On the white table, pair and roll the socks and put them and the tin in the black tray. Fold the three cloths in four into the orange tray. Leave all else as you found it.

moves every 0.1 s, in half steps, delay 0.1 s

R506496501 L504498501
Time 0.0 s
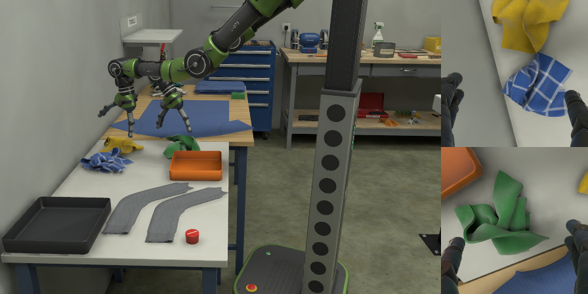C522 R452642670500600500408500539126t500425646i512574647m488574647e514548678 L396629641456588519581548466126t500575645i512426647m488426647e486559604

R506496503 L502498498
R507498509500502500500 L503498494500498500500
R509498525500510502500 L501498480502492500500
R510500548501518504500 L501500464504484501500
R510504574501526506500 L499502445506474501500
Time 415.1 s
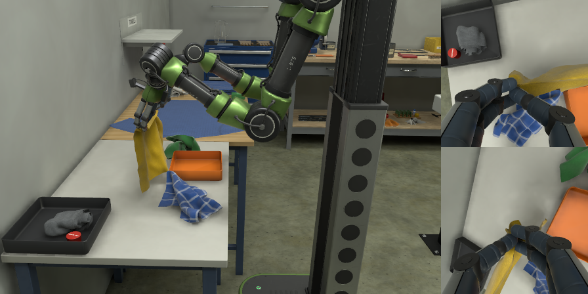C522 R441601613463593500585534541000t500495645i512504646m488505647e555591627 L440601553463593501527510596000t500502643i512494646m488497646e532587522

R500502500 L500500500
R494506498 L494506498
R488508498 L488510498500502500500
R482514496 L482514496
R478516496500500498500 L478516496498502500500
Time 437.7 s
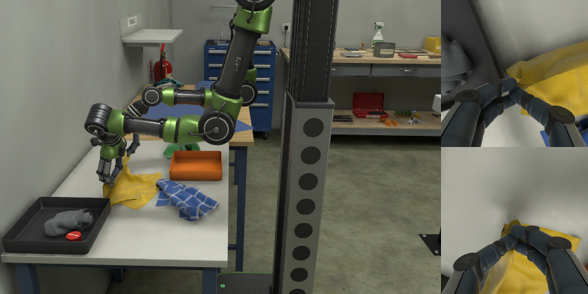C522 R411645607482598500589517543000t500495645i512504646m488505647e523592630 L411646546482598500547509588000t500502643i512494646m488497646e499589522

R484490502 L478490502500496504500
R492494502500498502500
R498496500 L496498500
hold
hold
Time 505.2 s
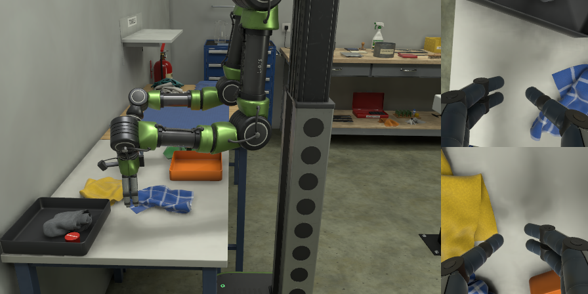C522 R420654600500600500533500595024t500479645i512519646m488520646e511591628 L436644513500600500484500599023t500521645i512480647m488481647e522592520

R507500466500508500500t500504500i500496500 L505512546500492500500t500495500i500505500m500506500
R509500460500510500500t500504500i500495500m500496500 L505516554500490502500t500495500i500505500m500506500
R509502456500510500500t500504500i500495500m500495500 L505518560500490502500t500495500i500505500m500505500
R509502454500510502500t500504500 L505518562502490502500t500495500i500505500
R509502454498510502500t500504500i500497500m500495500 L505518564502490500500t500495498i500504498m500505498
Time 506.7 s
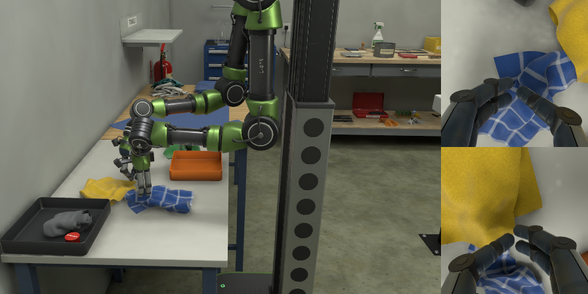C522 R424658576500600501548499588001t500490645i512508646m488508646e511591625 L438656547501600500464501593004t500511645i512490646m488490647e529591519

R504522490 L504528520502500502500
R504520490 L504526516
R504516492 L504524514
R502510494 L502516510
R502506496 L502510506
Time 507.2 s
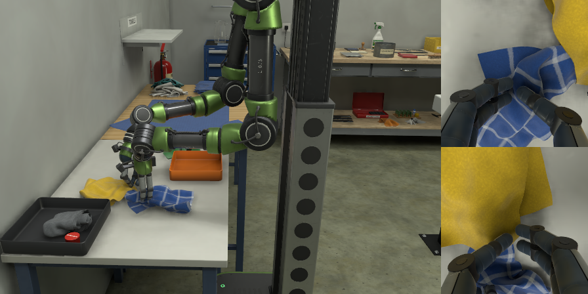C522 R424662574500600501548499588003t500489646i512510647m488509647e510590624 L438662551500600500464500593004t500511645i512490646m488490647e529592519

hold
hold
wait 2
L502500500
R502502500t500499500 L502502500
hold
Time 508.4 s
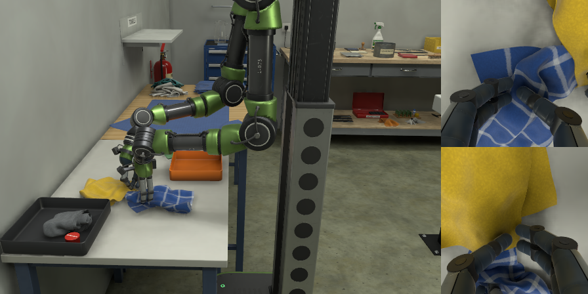C522 R424664573500600500548499588004t500488645i512510647m488509647e509590624 L438664551500600500464500593004t500511645i512490646m488490647e528592519

R502504500
L502504500
R502502500
R502502500 L502504502
R502502500
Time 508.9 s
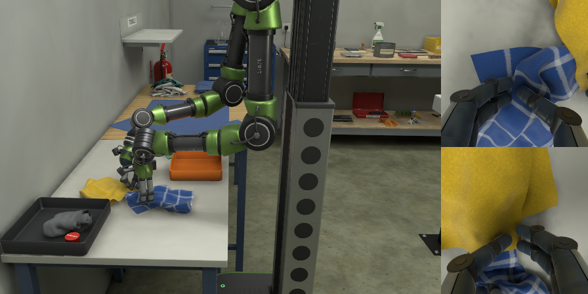C522 R424664573500600500548499588004t500488645i512510647m488509647e509590624 L438665551500600500464500593004t500511645i512490646m488490647e528592519

R502502500
L502502500
hold
R500500500
Lm500499500
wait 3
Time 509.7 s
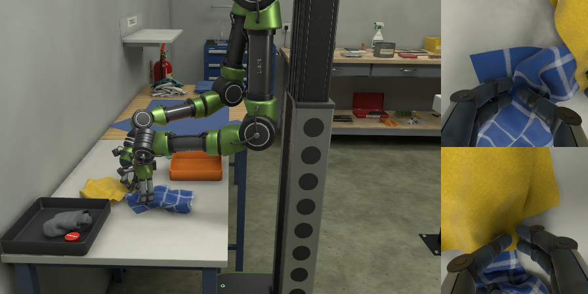C522 R424665573500600500548500588004t500488645i512510647m488509647e509590623 L438665551500600500464500593004t500511645i512490646m488491646e528592519

R502500502 Lm500498500
R504500504
R508500508500498500500
R510500510500496502500
R514502514498492502500 Lm500499501
R516504518498490500500 L502502500
R518504522500490500500
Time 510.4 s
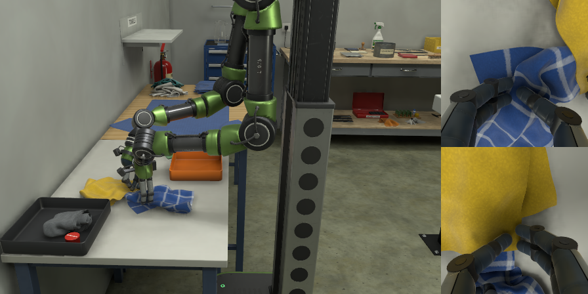C522 R425665575500600500546500589004t500488645i512510647m488509647e511591624 L438665551500600500464500593004t500511645i512490646m488490646e528592519

R518504522500490500500t500501500 Lm500499501
R518504522500490500500 L500500500
R518504522500488500500
R518502522500488500500 Lm500499501
R518504522502488500500 L502502500
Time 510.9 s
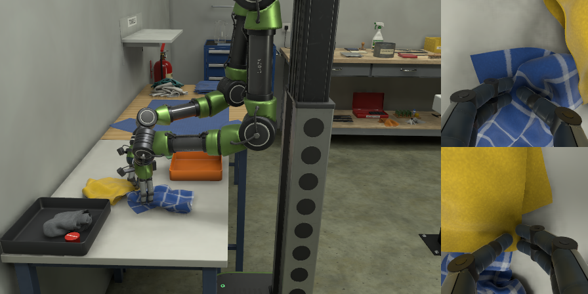C522 R428666579499600499539501592003t500489645i512510647m488509647e514591626 L438665551500600500464500593004t500511645i512490646m488490646e528592519

R518504522502490498500 Lm500499501
R520504522502490498500
R520504522500490498500
R520504522500488500500t500499501
R518504522500488500500
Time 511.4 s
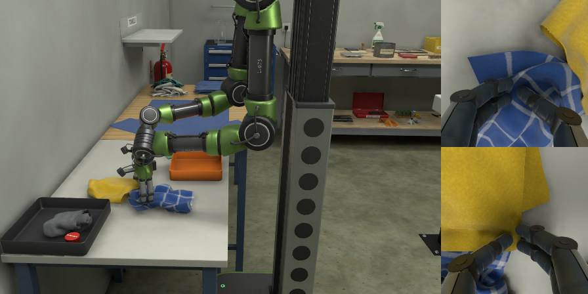C522 R432666583500600500531501595003t500489645i512510647m488509647e517591628 L438665551500600500464500593004t500511645i512490646m488490647e528592519

R520504522500488500500 Lm500498501
R520504522502490500500
R520504522502490498500
R518504520502490498500
R516504518500492498500
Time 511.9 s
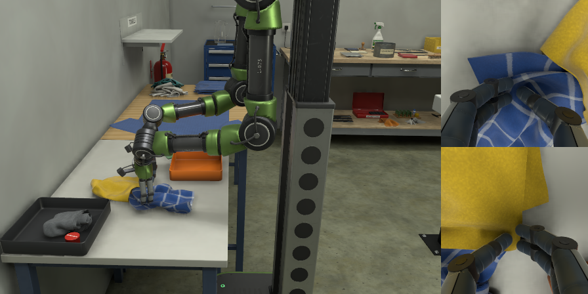C522 R435665587499600499524501597004t500489646i512510647m488509647e521592629 L438665551500600500464500593004t500511645i512490646m488490647e528592519

R512504512500494500500
R508502508 L502500500
hold
hold
Rt500501500 Lt500499501
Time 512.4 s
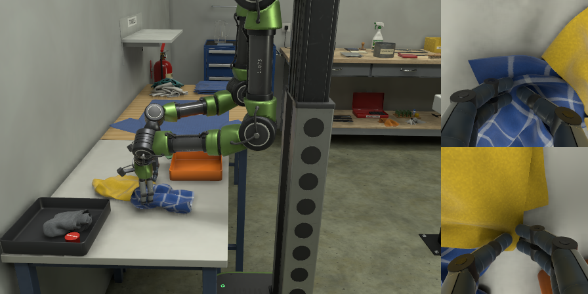C522 R437665590499600499519501598004t500488646i512510647m488509647e522592630 L438665551500600500464500593004t500511645i512490646m488490647e528592519

hold
Rt500501499
Lm500498501
hold
Lt500500499
R502502502
hold
R502500504
R502500508502498500500t500500501 Lt500501500
R500500512502496500500
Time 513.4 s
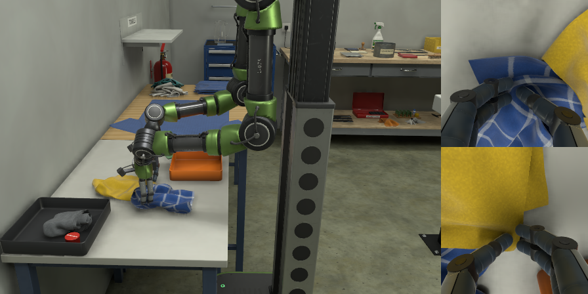C522 R437666590499600499519501598003t500489645i512510647m488509647e522592630 L438665551500600500464499593003t500511645i512490646m488490647e528592519

R500502516
R498502518500496498500
R500502520500496498500
R498502520
R498502520502496500500
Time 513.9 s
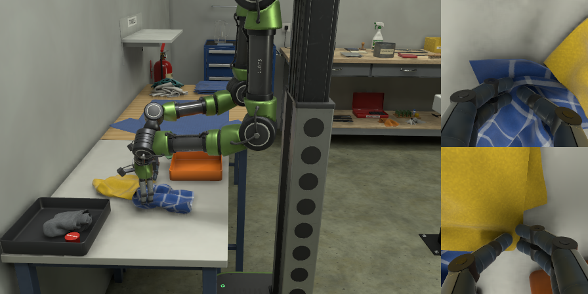C522 R437666593500600499516501599004t500489646i512510647m488509647e522592630 L438665551500600500464499593004t500512646i512490646m488490647e528592519

R498500520502494500500
R498500520
R500500518500494500500
R500500518
R498500518500496500500 Lt500499499
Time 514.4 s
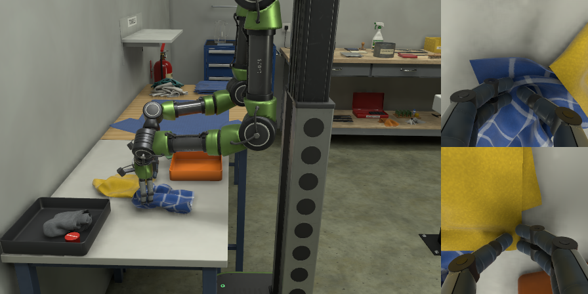C522 R436666597500600500513500599003t500489646i512510647m488509647e522592630 L438665551500600500464500593004t500512646i512490646m488490647e528592519

R498500518500496500500t500500499
R498500518502496500500 Lt500499500
R500502518502496500500 Lm500498500
R500502518502494500500 Lt500500501
R500502518
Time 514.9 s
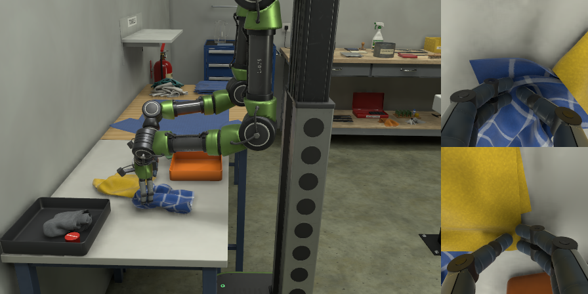C522 R436666601500600500510500599003t500489645i512510647m488509647e521592630 L438665551500600500464500593003t500511645i512490646m488490647e528592519

R498502520500494498500t500500501i500501500
R498500520 Lt500501500m500498501
R500502518500496500500
R500502516500496500500
R500502514
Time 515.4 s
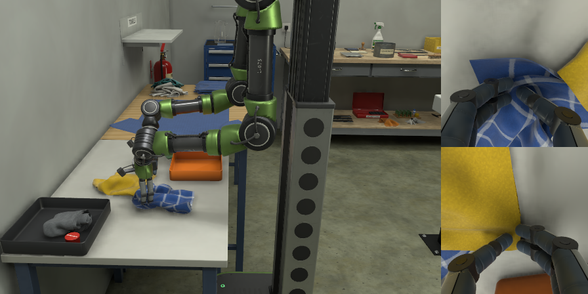C522 R435666605500600500506500600003t500489646i512510647m488509647e520592630 L438665551500600500464500593004t500511645i512490646m488490646e528592519

hold
Rt500499500
R502502502 Lm500499501
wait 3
Rt500492500i500508500m500508500 Lt500509500i500492500m500490501
R502500500t500487500i500510500m500511500 L500498502t500513500i500490500m500486501
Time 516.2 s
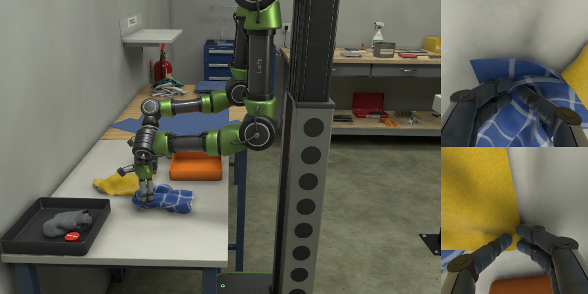C522 R435666606501600500505500600004t500488645i512510646m488510647e520592630 L439665551500600500464500593004t500511645i512490646m488490647e528592519

R502498500t500486500i500510500 L500490502t500513499m500484500
R502494500t500489500 L502482500t500510499m500487500
R502492500t500493500i500502500m500502500 L502474498m500491500
R502490500t500501500 L502470496t500503500i500501500m500497500
R502490500t500504500 L500468492500502500500t500491498i500507498m500509498
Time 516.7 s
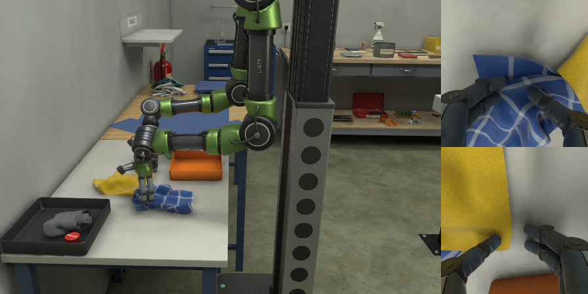C522 R435665607501600500505500600030t500473645i512520646m488520647e520592630 L438662551500600500464500593033t500527645i512480646m488473647e529592519

R502490500t500505500 L498468486500504500500t500482495i500512496m500517496
R502490498 L496470480500508500500t500500501i500498500m500502500
R502490498t500502500 L494470474500510500500t500503502i500499501m500499501
R502490496500504500500 L494472472500510500500t500506503i500492502m500496502
R504492494500508500500 L494472470498510500500
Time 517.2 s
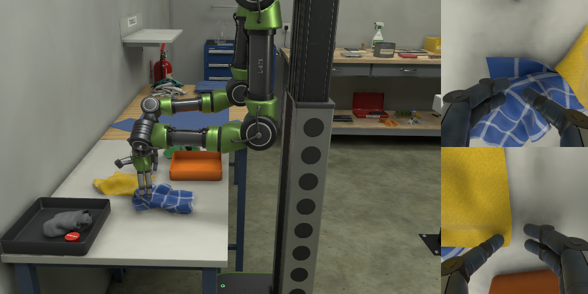C522 R435663606500600500505500600025t500478645i512520646m488520647e521592630 L438656548500600501468499595022t500521644i512484646m488480646e528592519

R504494490500512500500 L494474470498510500500
R504496488500514500500 L494474470498512500500
R504496486500516502500 L494474470500512500500
R506498486500516502500 L494474470500512500500
R506498486500516502500 L494472470500510500500
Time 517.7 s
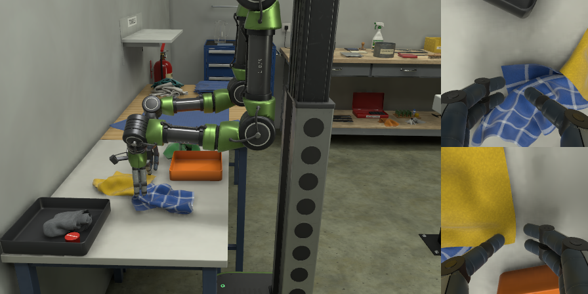C522 R435662604501600500513500599024t500479645i512520646m488520647e522592630 L436651542500600500475500597024t500521645i512480646m488480646e527592520

R506498486500514500500 L494472470500510500500
R506500486500512500500 L494476472500508498500
R504502488 L496480476498508498500
L498486484498506500500
R502500496 L500490490
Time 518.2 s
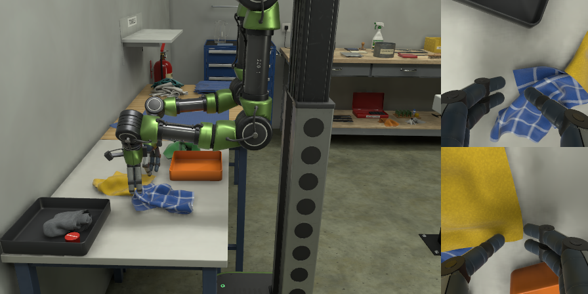C522 R436662601500600500523499597024t500479645i512520646m488520647e524592630 L434646536500600500482500598024t500521645i512480646m488480646e524592520

L500496496500502500500
hold
hold
hold
R502500500
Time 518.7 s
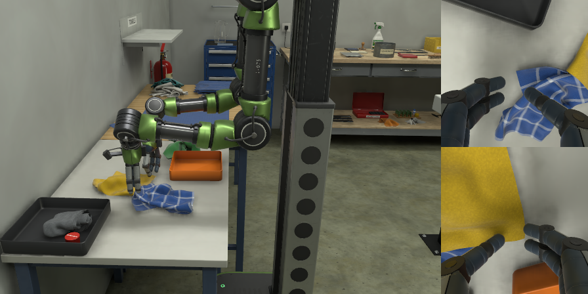C522 R436662601500600500523500597024t500479645i512520646m488520647e525592630 L434645534500600500484500599024t500521645i512480646m488480646e523592520

R502502500
R500504502
R500506502
R498506504 L502498500
R500508502
R500506502
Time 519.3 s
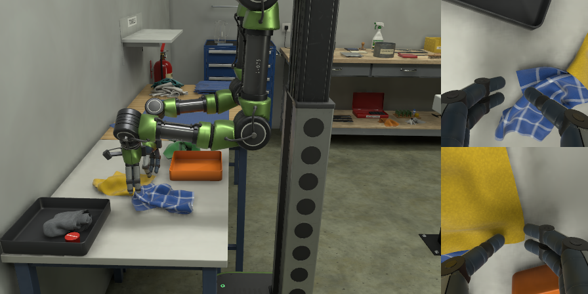C522 R436664601500600500523500597024t500479645i512520646m488520647e524592630 L434645534500600500484500599024t500521645i512480646m488480646e523592520

hold
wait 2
R502500500
R502504500
R502506500
R502508500
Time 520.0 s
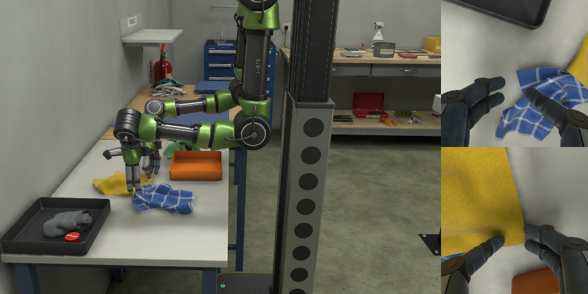C522 R436665601500600500523500597024t500479645i512520646m488520647e524592630 L434645534500600500484500599024t500521645i512480646m488480646e523592520

R500510500
R500510500
R502508502
hold
Rt500499501
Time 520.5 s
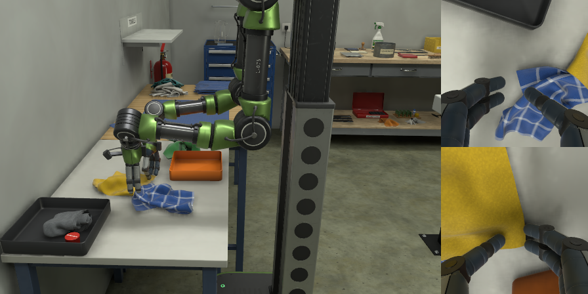C522 R436666601500600500523500597023t500479645i512520646m488520647e523592630 L434645534500600500484500599024t500521645i512480646m488480646e523592520

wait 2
Rt500503501i500495500m500495500
R504506502502502500500
R504504502t500504500m500495500
Rt500504500i500495500m500495500
Rt500504500i500495500m500495500
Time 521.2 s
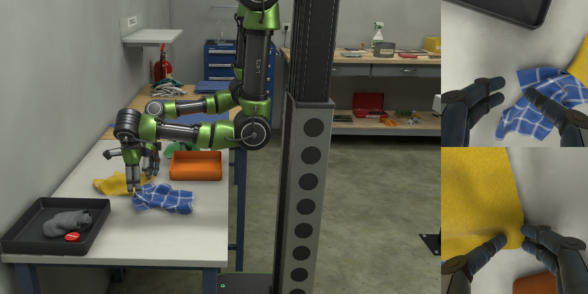C522 R435666601499600500524500597016t500482645i512516646m488515647e523592630 L434645534500600500484500599024t500521645i512480646m488480646e523592520

Rt500504500m500495500
Rt500503501i500495500m500495500
Rt500503501i500495500m500495500
Rt500503501i500495500m500495500
R504506502t500504500i500495500m500495500
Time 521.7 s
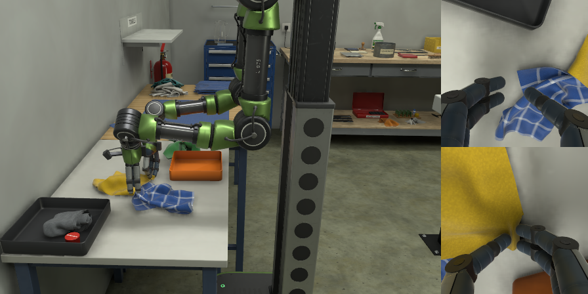C522 R435666601499600500524500597004t500488645i512510647m488509647e524592630 L434645534500600500484500599024t500521645i512480646m488480646e523592520

Rt500505500i500495500m500495500
Rt500505500i500495500m500494500
Rt500499501i500494500
R504506502t500505498i500495498m500495498
Rt500514493i500488494m500488494
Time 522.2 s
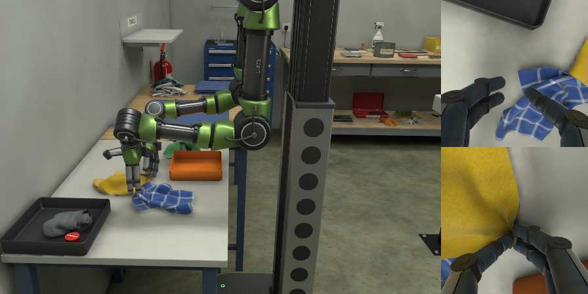C522 R435666601499600500524500597000t500491646i512505648m488504648e524592630 L434645534500600500484500599024t500521645i512480646m488480646e523592520

R504504500t500521489i500483491m500483491
R504504500t500522488i500482490m500482490
Ri500482491
hold
R504504502
hold
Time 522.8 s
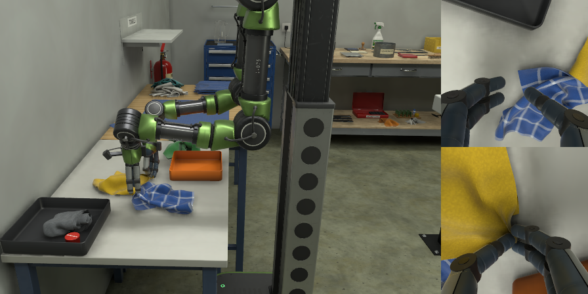C522 R435666601500600501524500597000t500492645i512504647m488502647e524592630 L434645534500600500484500599024t500521645i512480646m488480646e523592520

R504506500
hold
hold
hold
hold
R504504502
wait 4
R504502500
R504494502
R504486502
R504478502
R502470502
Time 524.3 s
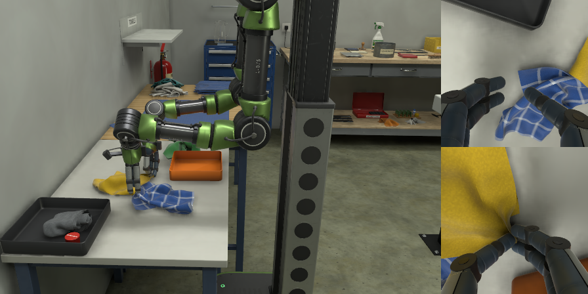C522 R436665602500600501524499597000t500493645i512504647m488502647e524592630 L434645534500600500484500599024t500521645i512480646m488480646e523592520

R502468502
R502466502
R502470502
R500474502
R500482502
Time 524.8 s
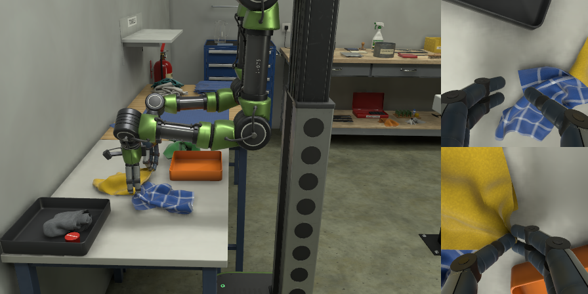C522 R436658602500600501524499597000t500493645i512504647m488502647e525592630 L434645534500600500484500599024t500521645i512480646m488480646e523592520

R500488502
hold
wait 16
R502498502
R502494506
R500488514
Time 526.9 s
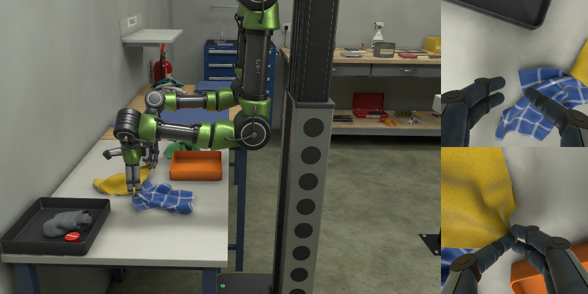C522 R436657602500600501524499597000t500493645i512504647m488502647e525592630 L434645534500600500484500599024t500521645i512480646m488480646e523592520

R498480524
R497472534
R497466540
R497466546
R495466548
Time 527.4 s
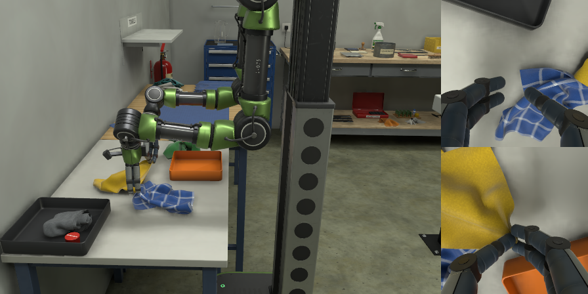C522 R435652608500600500524500597000t500493645i512504647m488502647e526592630 L434645534500600500484500599024t500521645i512480646m488480646e523592520

R495470550
R493474552
R493480554
R493482556
R493484556
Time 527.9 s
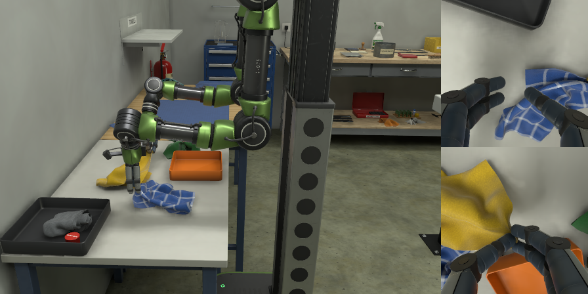C522 R433647618500600500524500597000t500493645i512504647m488502647e524592630 L434645534500600500484500599024t500521645i512480646m488480646e523592520

R493486558
R493486558
R491486558
R491486556
R493486556
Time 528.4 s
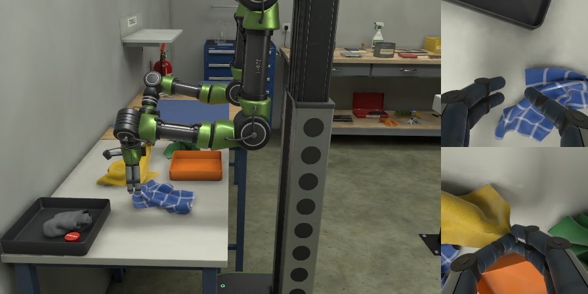C522 R431643632500600500524500597000t500493645i512504647m488502647e520592631 L434645534500600500484500599024t500521645i512480646m488480646e523592520

R495486550
R495488544
R496492530
R498496518
R500496508
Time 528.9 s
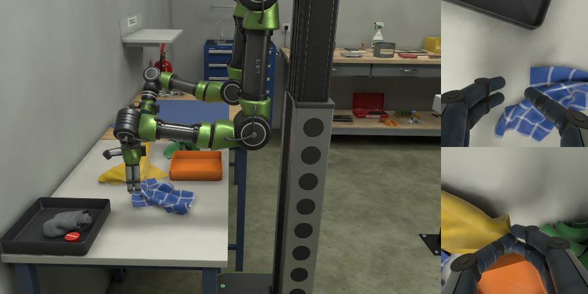C522 R430641641500600500524500597000t500493645i512504647m488502647e517591633 L434645534500600500484500599024t500521645i512480646m488480646e523592520

hold
hold
hold
hold
L502500504t500505500i500495500m500495500
L502500512502496502500t500508500i500492500m500492500
